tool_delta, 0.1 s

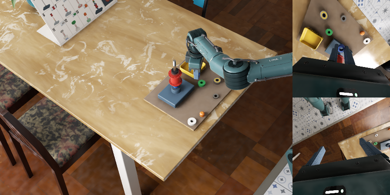R 507 1209 1312, 0 100 0, -79 0 -61, 110. L 79 1422 1253, 0 100 0, -26 0 -97, 19. Camera 1573, -7 78 63, 100 9 0

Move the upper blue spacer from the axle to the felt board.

R500500500 L502500551500500500481
